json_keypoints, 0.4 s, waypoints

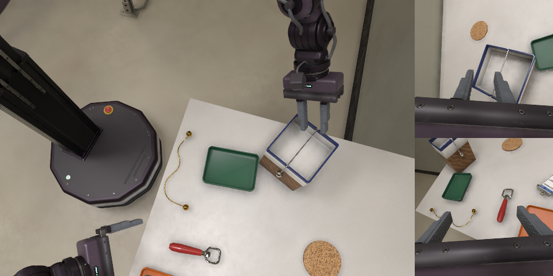R 509 -251 187, 54 57 -62, 56 -79 -24, 110. L 746 146 244, 45 -50 -74, -86 0 -52, 34. Camera 632 -172 894, -13 28 -95, 91 41 0
{"right": {"points": [443.6, -319.6, 260.5, 472.5, -199.7, 202.2, 545.4, -302.8, 171.2]}, "left": {"points": [692.4, 206.4, 332.3, 723.0, 145.7, 229.8, 769.3, 145.9, 257.8]}}

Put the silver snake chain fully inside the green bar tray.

{"right": {"points": [443.5, -320.0, 219.6, 472.4, -200.0, 161.3, 545.4, -303.1, 130.4]}, "left": {"points": [692.9, 206.0, 291.3, 723.6, 145.3, 188.8, 769.9, 145.5, 216.8]}}
